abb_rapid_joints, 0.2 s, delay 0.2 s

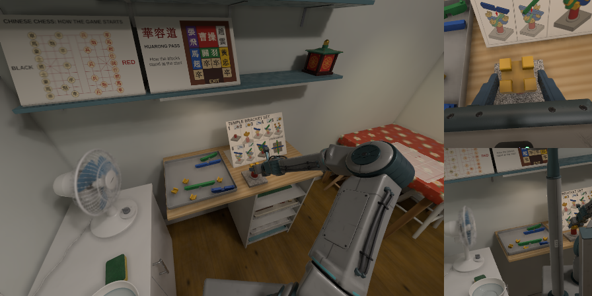R joints 43 53 48 108 -136 11 -89, 692 -3 94, 66 26 -71, 36 -93 0, 62. Torso joints 550. Base. Camera 10 155 746, 80 5 -60, 6 -100 0
MoveAbsJ [42.8,52.8,48.3,108.5,-135.6,11.1,-88.9], vmax, fine, tool0;
g_MoveTo 62.3;
Set_torso [550.0];
Set_base [0.0,0.0,0.0];

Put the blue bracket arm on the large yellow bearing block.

MoveAbsJ [40.0,44.4,44.9,109.3,-129.4,7.2,-87.1], vmax, fine, tool0;
